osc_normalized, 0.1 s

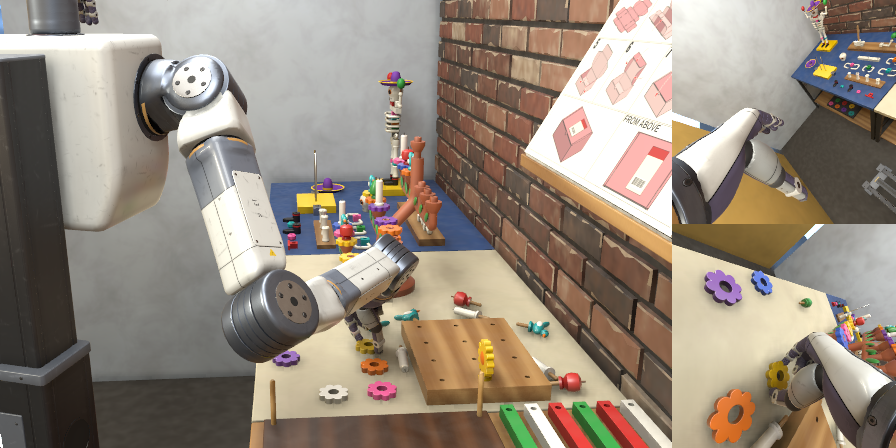R 301 -413 15, 21 -16 -96, 62 79 0, 25, tips 15 19 124, 15 74 126, 7 44 74, -10 40 66, -21 39 60. L 548 299 587, 0 0 -100, -100 0 0, 96, tips 15 12 123, 21 -106 124, 4 -106 125, -13 -107 122, -28 -104 102. Base. Camera -920 -696 601, 93 26 -28, 27 -96 -1

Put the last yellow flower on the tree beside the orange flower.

[0.002, 0.008, 0.063, 0.000, 0.000, 0.000, 0.82, 0.001, 0.031, -0.013, 0.000, -0.026, -0.013, 0.000, 0.000, 0.000, 0.000, 0.000, 0.000, 0.000, 0.000, 0.000, 0.000, 0.000, 0.000, 0.000, 0.000, 0.000, -1.00, 0.000, 0.000, 0.000, 0.000, 0.000, 0.000, 0.000, 0.000, 0.000, 0.000, 0.000, 0.000, 0.000, 0.000, 0.000, 0.000, 0.000, 0.000]
